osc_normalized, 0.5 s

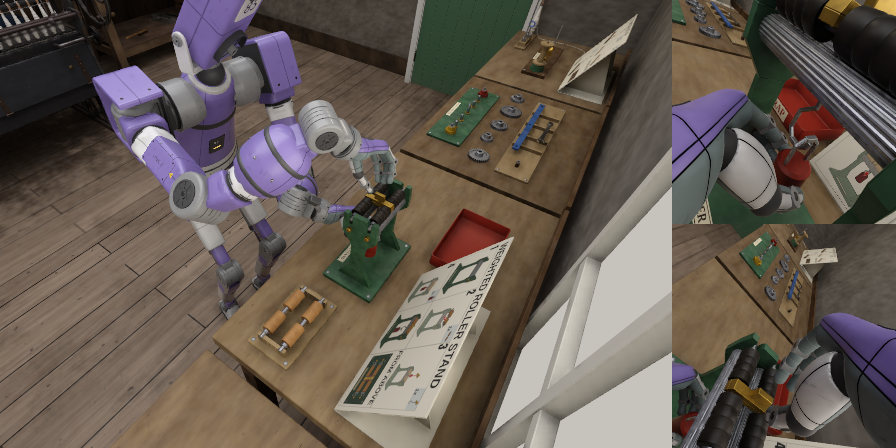R 577 95 296, 33 13 -94, -13 99 9, 24, tips 15 27 124, 21 66 125, 4 66 125, -12 67 122. L 585 99 98, 85 -2 -53, -3 -100 0, 30, tips 14 -23 124, 21 -68 125, 4 -69 125, -13 -63 122. Base. Camera 955 -413 835, -47 49 -73, 70 72 3

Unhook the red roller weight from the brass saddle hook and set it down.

[0.037, 0.079, -0.180, -0.028, 0.038, 0.073, 0.51, 0.000, 0.000, 0.000, 0.000, 0.000, 0.000, 0.000, 0.000, 0.000, 0.000, 0.000, 0.000, 0.008, -0.059, -0.244, 0.000, 0.000, 0.000, 0.67, 0.000, 0.000, 0.000, 0.000, 0.000, 0.000, 0.000, 0.000, 0.000, 0.000, 0.007, -0.002, 0.000, 0.000, 0.000]
